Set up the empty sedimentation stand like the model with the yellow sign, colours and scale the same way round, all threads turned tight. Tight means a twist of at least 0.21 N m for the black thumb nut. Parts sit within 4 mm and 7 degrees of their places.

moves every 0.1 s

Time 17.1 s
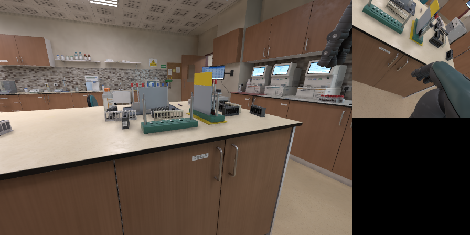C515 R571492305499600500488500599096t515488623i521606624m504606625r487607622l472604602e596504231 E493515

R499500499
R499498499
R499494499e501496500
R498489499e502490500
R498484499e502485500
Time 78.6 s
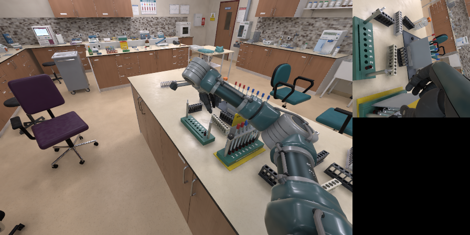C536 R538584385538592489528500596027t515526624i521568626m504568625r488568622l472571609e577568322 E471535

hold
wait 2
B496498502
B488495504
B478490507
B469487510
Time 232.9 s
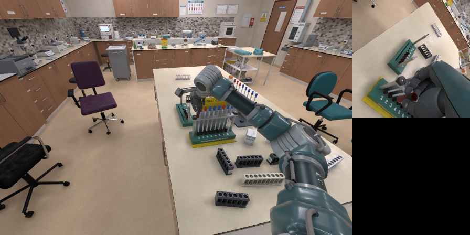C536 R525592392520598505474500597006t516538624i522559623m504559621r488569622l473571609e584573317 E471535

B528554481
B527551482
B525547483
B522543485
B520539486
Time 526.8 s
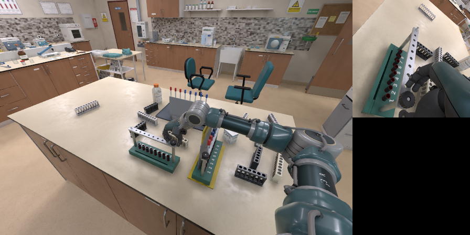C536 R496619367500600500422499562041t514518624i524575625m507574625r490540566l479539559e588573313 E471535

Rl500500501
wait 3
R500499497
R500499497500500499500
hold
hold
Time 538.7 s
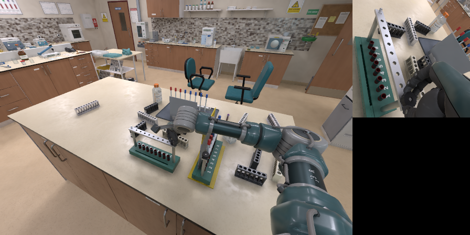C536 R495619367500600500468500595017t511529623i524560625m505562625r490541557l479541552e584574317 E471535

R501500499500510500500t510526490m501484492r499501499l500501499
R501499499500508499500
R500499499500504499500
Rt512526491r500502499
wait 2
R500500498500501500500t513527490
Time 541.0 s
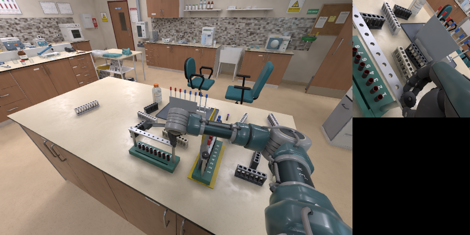C536 R496619367501600500496500600024t511525624i526563625m505565625r490543556l478542551e577577320 E471535

R499495498t503493501i500512500m501509500r500499504l501497503
R499492498t503496501i498509500r500498507l501498505
R499488498r500499506
R499483498t502501500r500499503l500500502
R499477498500499500500r500500502l500500502
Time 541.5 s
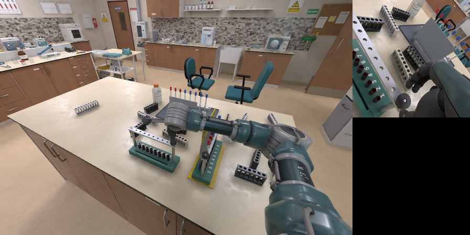C536 R495613367501600500496500600038t514520624i524573625m506573626r490541563l479539556e577576321 E471535

R499470498r500500502
R499466498500498500500
R499470498r500500502l500500502e501487502
R500479498500499500500
R500488499
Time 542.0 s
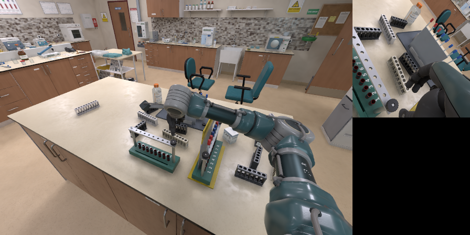C536 R495599367500600500494500600038t515520624i524573625m506573626r490541565l478539559e576570322 E471535

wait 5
R499499498
hold
R499499498
hold
hold
B501501500
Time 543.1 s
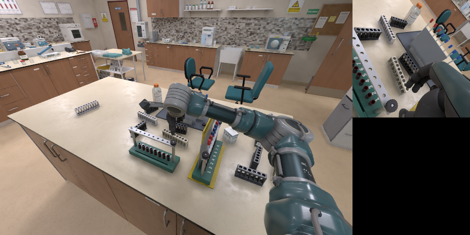C536 R495599367500600500494500600038t515520624i524573625m506573626r490541566l478539559e576570323 E471535

B505503499
B511507497
B517511495
B522515494
B528518493
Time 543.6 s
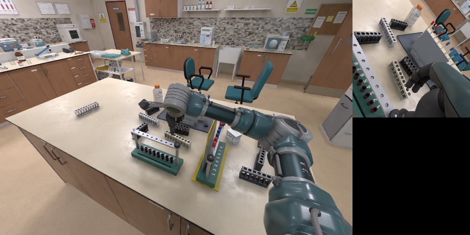C536 R495599367500600500494500600038t515520624i524573625m506573626r490541566l478539559e576570322 E471535

B533521491
B537524490
B540527489
B544529488
B548531487
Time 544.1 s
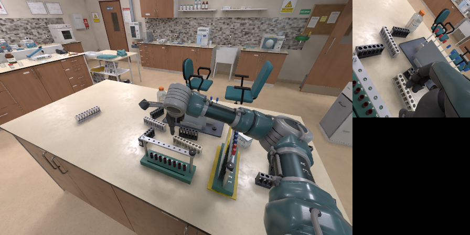C536 R495599367500600500493500600038t515520624i524573625m506573626r490541566l478539559e577570322 E471535

B550533486
B552534486
B554534485
B555535485
B555535485
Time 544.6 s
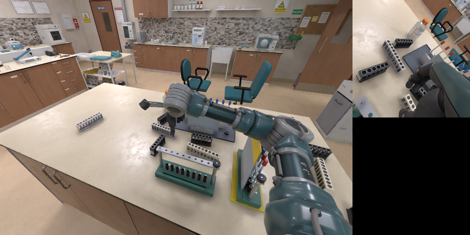C536 R495599367500600500494500600038t515520624i524573625m506573626r490541566l478539559e578570321 E471535

B554535485
B553535486
B551534486
B549532486
B547530487
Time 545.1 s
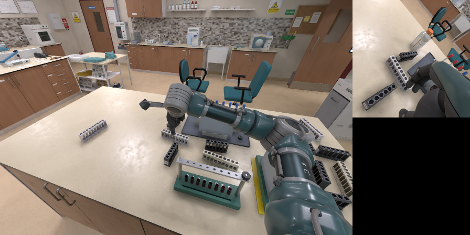C536 R496599367501600500494500600038t515520624i524573625m506573626r490541566l478539559e579570321 E471535

B544528488
B540526489
B535523490
B530520492
B525517493
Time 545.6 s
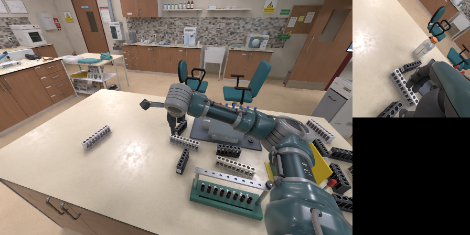C536 R496599366501600500494500600038t515520624i524573625m506573626r490541566l478539559e578570321 E471535

B521514494
B515510496
B509506498
hold
hold
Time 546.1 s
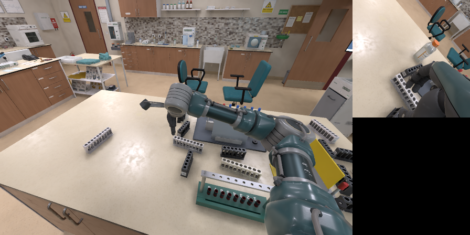C536 R496599366501600500494500600038t515520624i524573625m506573626r490541566l478539559e577570322 E471535

hold
hold
hold
R512495502501502500500
R529492504501503500500
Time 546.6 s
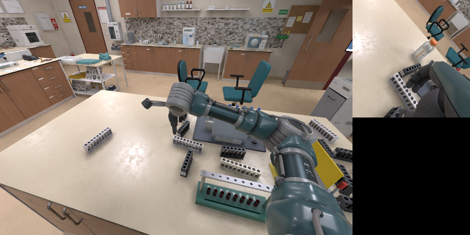C536 R499597368501600500495500600038t515520624i524573625m506573626r490541566l478539559e578569321 E471535

R544496506501505500500
R550503508502506500500
R552508509502506499500
R552508510502506499500
R552508510502507500500
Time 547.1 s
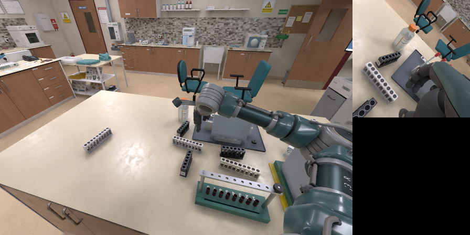C536 R526600374501600503506497600038t515520624i524573625m506573626r490541566l478539559e595566308 E471535

R552508510502507500500
R553509509502506499500
R553509509502506499500
R553508510502507500500
R553508510502507500500
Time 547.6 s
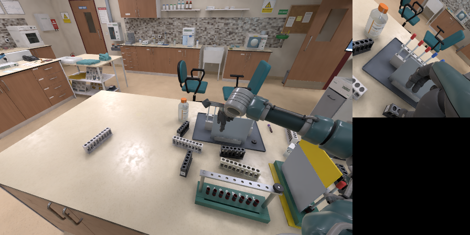C536 R554606380502600506518494598038t515520624i524573625m506573626r490541566l478539559e607559293 E471535

R553508510502506499500
R552508510502506499500
R552509509502507500500
R553509509502507500500e506497488
R553508510502506499500
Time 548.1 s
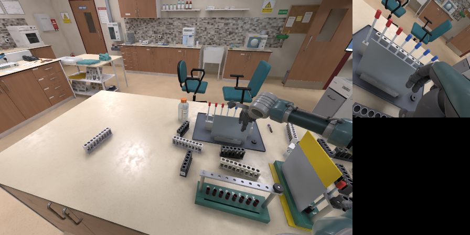C536 R583611386503600508530492595038t515520624i524573625m506573626r490541566l478539559e611554284 E471535

R552508510502506499500
R552510510502507500500
R551512511502507500500
R546520513502507499500
R538529517502506499500
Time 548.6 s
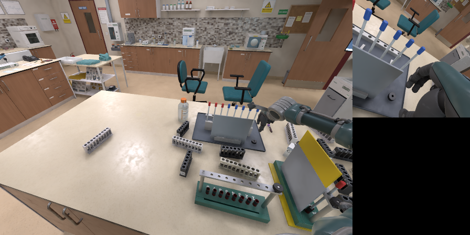C536 R610619394505599510541489591038t515520624i524573625m506573626r490541566l478539559e611554284 E471535

R526539520502505499500
R517545522502505499500
R511546521502505499500
R508542518501504499500
R505535511
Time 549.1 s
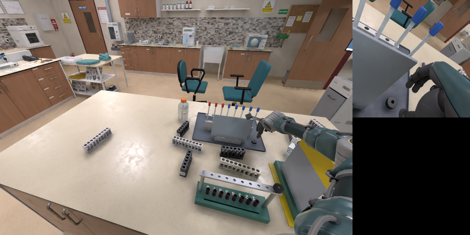C536 R619642404506599511548487587038t515520624i524573625m506573626r490541566l478539559e603565297 E471535

R501526504501501500500
R499514500
hold
hold
hold
hold
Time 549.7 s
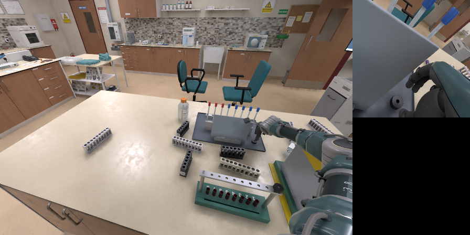C536 R619647406506599512548486587038t515520624i524573625m506573626r490541566l478539559e600569301 E471535

hold
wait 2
R501508500
R502517503500501499500
R502522503
R501520502
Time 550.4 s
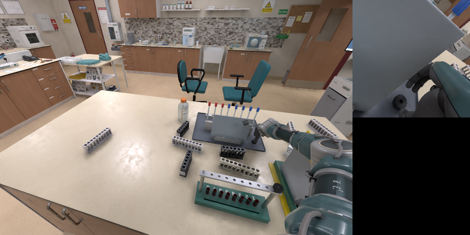C536 R620653408507599512548486586038t515520624i524573625m506573626r490541566l478539559e597574304 E471535

R500517499
R499513497
R499507496
hold
hold
hold
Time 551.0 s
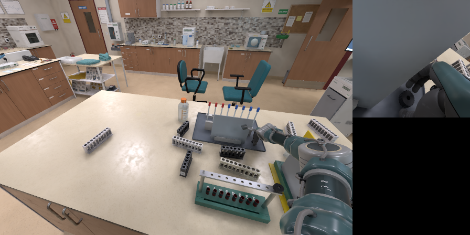C536 R621660408507599512548486586038t515520624i524573625m506573626r490541566l478539559e594578306 E471535

hold
hold
R497498497
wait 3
Rt500505500i500496500m500495500
hold
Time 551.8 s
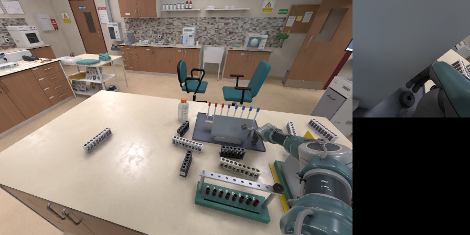C536 R621659408507599512548486586037t515521624i524573625m506573626r490541566l478539559e594578306 E471535

Rt500505500m500494500
Rt500504500i500496500m500494500
Rt500504500i500496500m500494500
Rt500504500i500496500m500494500
Rt500499500i500496500m500499499
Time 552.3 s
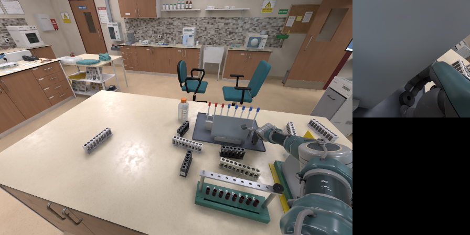C536 R621659408507599512548486586024t515527625i524566625m506565626r490541566l478539559e594578306 E471535

Rt500499500i500496500m500500499
Ri500496500
Ri500498500
Rt500506499m500498500l501500500
Rt501508498m500497499r500500497l501500498
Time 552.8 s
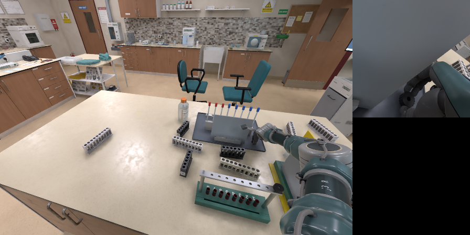C536 R621659408507599512548486586023t515526625i524563625m506565625r490541566l478539559e594578306 E471535

hold
Rt501508499i499497499m500496499l501500497
Rt500508499i499495499m500495499r500500497
Rt500509498i499495498m500494498l501500498
Rr500500497l500500498
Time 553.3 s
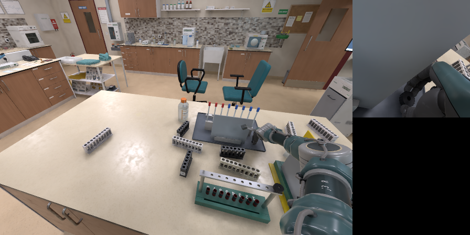C536 R621659408507599512548486586021t515528625i524563625m506564626r490541561l479539556e594578306 E471535

R498490497m500495498r500500497l500500498
R498475496i499496499l500500498
R495462490r500501497l500501498
R488457481
R481457473
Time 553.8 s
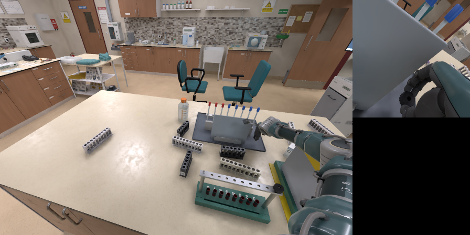C536 R618646404507599512549486586021t515528624i523563625m506563625r490541558l479540552e601568299 E471535

R478460467t501512497i499495499m500495498r499501499l500501499
R476467463t501513497m500494498
R474476459i499494499l500501499
R476485460r500501499l500501499e512481474
R481493465e509488478
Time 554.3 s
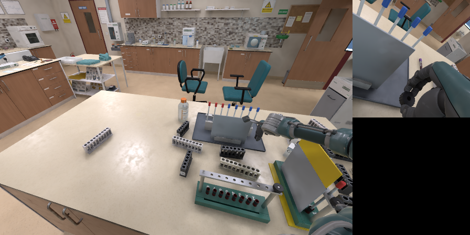C536 R607631386508599513549485586020t515528624i523563626m506564625r490542557l478541551e611553283 E471535

R487497476
R493500488
hold
hold
hold
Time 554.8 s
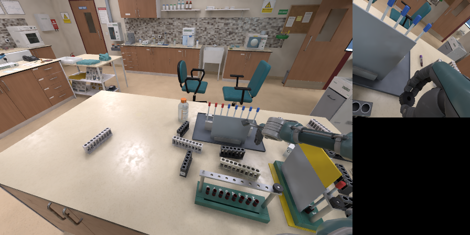C536 R603631380507599512549486586020t515528624i523563626m506564625r490543556l478542551e613552280 E471535

hold
hold
R500500499
R501500500
hold
hold
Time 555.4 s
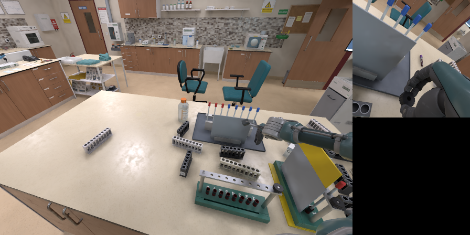C536 R604631380507599512549486586020t515528624i523563626m506564625r490543556l478542551e613552280 E471535

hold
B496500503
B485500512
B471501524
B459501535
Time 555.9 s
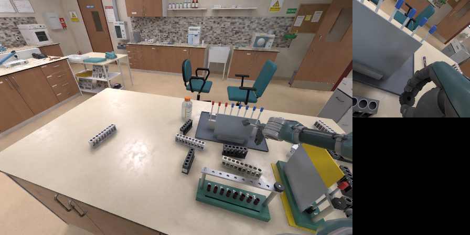C536 R604631379507599511549487586020t515528624i523563626m506564625r490543556l478542551e613551278 E471535

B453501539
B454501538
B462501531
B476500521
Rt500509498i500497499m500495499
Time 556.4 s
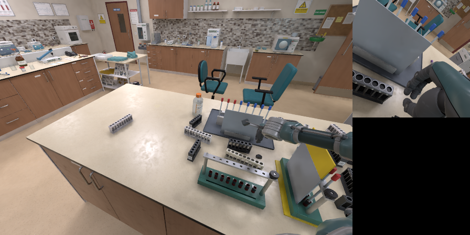C536 R604631381507599512549486586003t516539622i522557624m506558623r490543556l478542551e612552282 E471535

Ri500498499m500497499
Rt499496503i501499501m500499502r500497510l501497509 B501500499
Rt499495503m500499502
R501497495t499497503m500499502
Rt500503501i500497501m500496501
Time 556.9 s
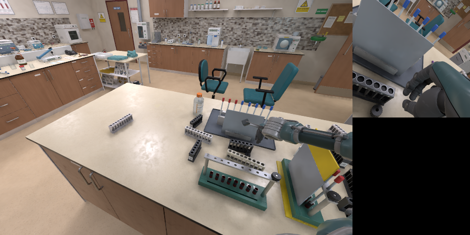C536 R604631380507599512549486586003t515538625i524556625m506555625r490540566l479539560e613552280 E471535

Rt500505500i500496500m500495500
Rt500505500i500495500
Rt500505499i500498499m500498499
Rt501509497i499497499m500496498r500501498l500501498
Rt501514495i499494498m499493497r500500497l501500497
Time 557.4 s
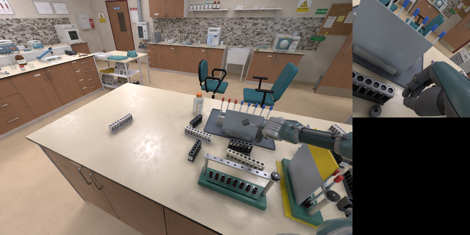C536 R604631380507599512549486586000t515543624i523553625m507552625r490540565l479539559e613552280 E471535

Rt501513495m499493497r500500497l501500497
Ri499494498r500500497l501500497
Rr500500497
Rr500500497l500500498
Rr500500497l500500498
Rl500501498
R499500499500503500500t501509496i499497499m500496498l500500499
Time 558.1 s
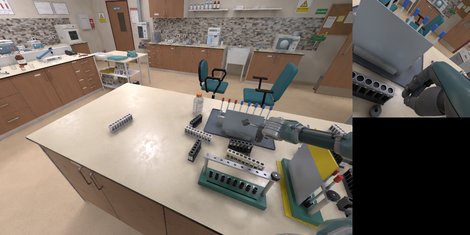C536 R604631380507599512549486586000t515544624i524551625m506550625r490540559l479540554e613552280 E471535

R498502499499510501500t501498499i500505500m500506500r500500502l501500501
R497505500498517502500t500483500i501517501m500514500r500500504l500500503
R496507500498523502500t500476501i502519501m500518501r500499504l500499503
R495509501497526502500t500478501i500517500m500519501r500500502
R496509501497527502500t500488500m500512500r500500502l500500502
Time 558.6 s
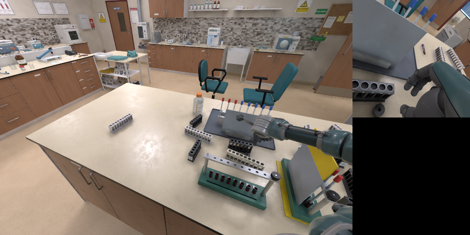C536 R603634381507600506574491566030t515524625i525570626m506568626r490539563l479539557e610557288 E471535

R496509500497527502500m500505499r500500502l500500502
R496509500497528502500
R496509500497528502500t499500500r500500502l500500502
R496510500497527502500r500501501
R497510500497524502500r500501501
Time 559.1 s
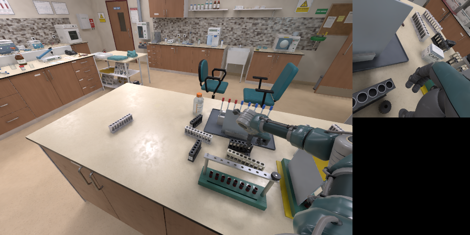C536 R601639381504600498598497522038t515520624i524573625m506573625r490539565l478539559e601566300 E471535

R497508499498520502500
R498506498498516501500
R498505499498514501500
R498506499499513501500
R498508499499513501500
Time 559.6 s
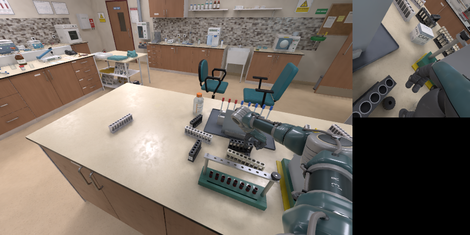C536 R600643382500600494600500491038t515520624i524573625m506573625r490540566l478539560e594572308 E471535

R498508499499510501500
R499504499499505500500
hold
hold
hold
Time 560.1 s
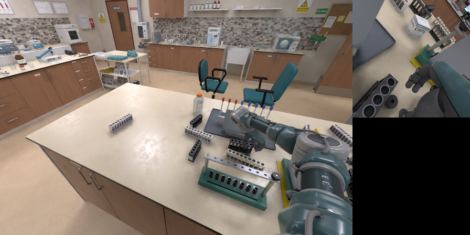C536 R600646382499600493598500481038t515520624i524573625m506573625r490540566l478539560e591574310 E471535

R501508500501500500500
R501517501
R500521501e490507507
R500520499
R500517498
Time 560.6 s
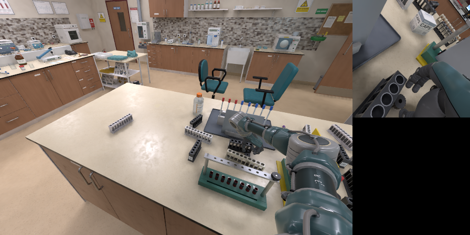C536 R600654383499600494598500481038t515520624i524573625m506573625r490540566l478539560e588577312 E471535

R500517497
R500514498
R499511498
hold
R499501498
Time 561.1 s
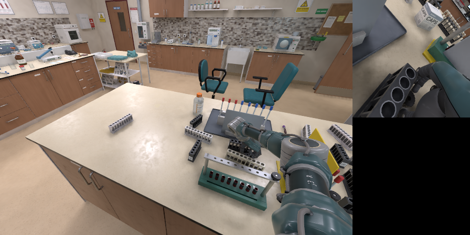C536 R600661383499600493598500482038t515520624i524573625m506573625r490540566l478539560e586580313 E471535

R500499498
hold
Rt500502500i500497500m500498500
Rt500505500i500495500m500495500
Ri500495500
Rt500504500i500495500m500495500
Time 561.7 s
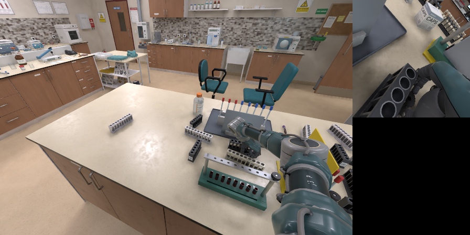C536 R600661383499600494598500482029t515524624i524569625m506569625r490540566l478539560e586580313 E471535

Rt500504500i500495500m500495500
Ri500495500
Rt500504500i500494500m500495500
Rt500499500i499499500m500495500
hold
